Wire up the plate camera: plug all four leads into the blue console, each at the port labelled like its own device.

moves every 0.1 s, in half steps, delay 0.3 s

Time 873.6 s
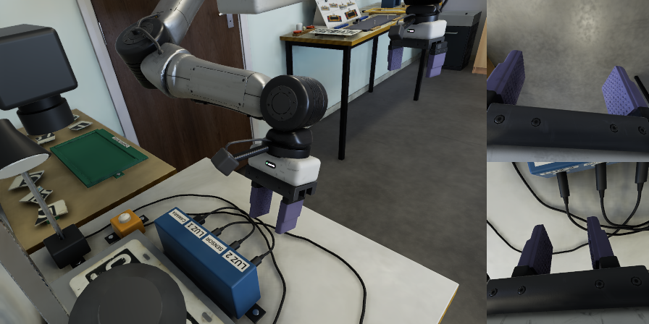C532 R504581344473593474431500572053e452530405 L595567442498600494452504588094e639522514

hold
R503498503
hold
hold
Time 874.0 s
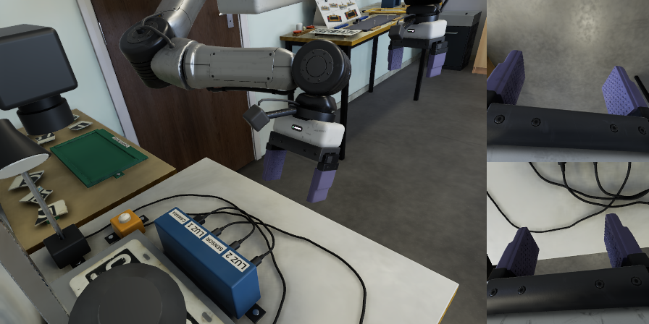C532 R511576350470591470431500572089e454530404 L595567442498600494453504588094e639522514

hold
hold
hold
hold
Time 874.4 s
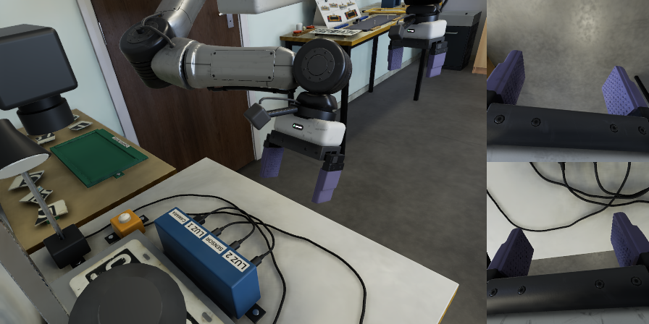C532 R511576350470591471431500572094e454530404 L595567442498600494453505588094e639522514

hold
hold
hold
hold
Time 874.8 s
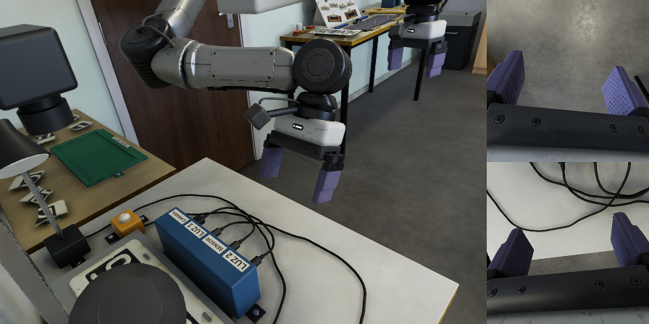C532 R511576350470591471431500572094e455530404 L595567442498600494453504588094e639522514

hold
hold
hold
hold
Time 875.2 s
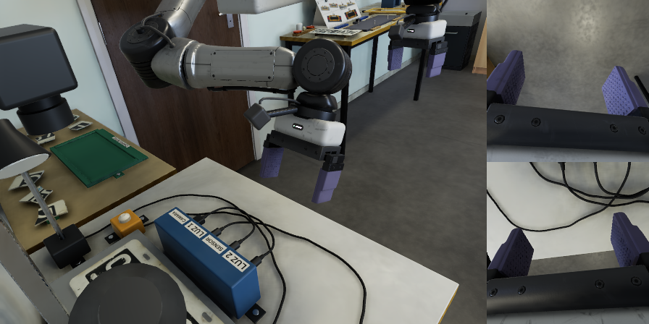C532 R511576350470591471431500572094e455530404 L595567442498600494452504588094e639522514

done
